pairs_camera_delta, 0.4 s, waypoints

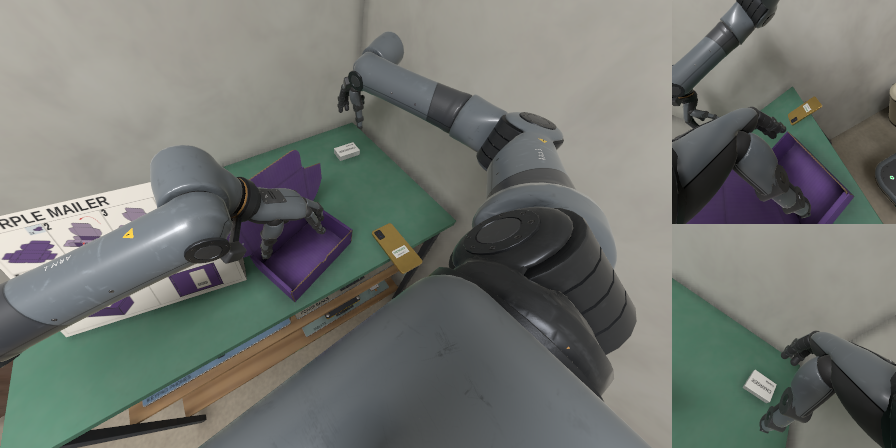R 48 -338 765, 1 58 81, -44 -73 53, 87, tips 17 -5 124, 28 98 125, 6 99 124, -13 40 66. L -82 27 480, -1 58 82, -82 46 -34, 96, tips 17 12 122, 29 -103 124, 6 -106 125, -13 -40 72. Base. Head -35 55. Camera 634, 0 -57 -82

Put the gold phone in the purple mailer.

R: position x=+0 y=+0 z=+0 grip=-1 thumb thumb_x=+0 thumb_y=+0 thumb_z=+0 index index_x=+0 index_y=+0 index_z=+0 middle middle_x=+0 middle_y=+0 middle_z=+0 ring ring_x=+0 ring_y=+0 ring_z=+0 | L: position x=+30 y=+4 z=+17 rotation rx=+0.0 ry=+0.3 rz=+0.4 thumb thumb_x=+0 thumb_y=-2 thumb_z=+1 index index_x=+0 index_y=+0 index_z=+0 middle middle_x=+0 middle_y=+4 middle_z=+0 ring ring_x=+0 ring_y=+0 ring_z=-5
